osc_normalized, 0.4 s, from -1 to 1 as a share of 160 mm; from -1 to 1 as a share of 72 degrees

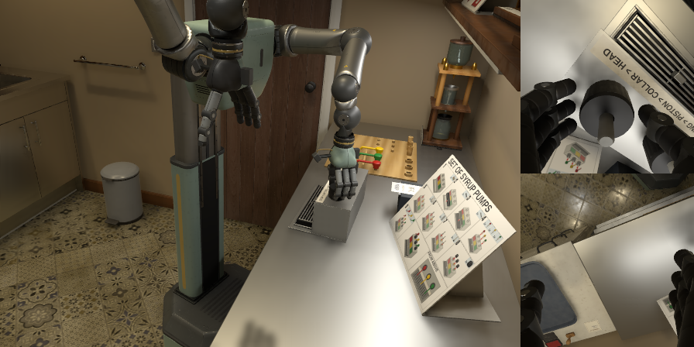R 449 -501 1320, 0 0 -100, 0 100 0, 126, tips 0 -75 145, 23 74 147, 0 74 147, -23 74 147. L 525 -58 1016, 0 0 -100, -75 66 0, 64, tips 0 41 145, 23 -39 147, 0 -40 147, -23 -39 146. Base. Camera 974 -1141 1626, -51 74 -44, 82 58 3

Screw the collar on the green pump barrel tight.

[0.000, 0.000, 0.000, 0.000, 0.000, 0.000, -1.00, 0.000, 0.000, 0.000, 0.000, 0.000, 0.000, 0.000, 0.000, 0.000, 0.000, 0.000, 0.000, -0.001, -0.004, 0.000, -0.005, -0.002, -0.044, 0.33, 0.000, -0.078, 0.000, 0.000, 0.077, -0.001, 0.000, 0.077, 0.000, 0.000, 0.075, -0.001, 0.000, 0.000, 0.000]
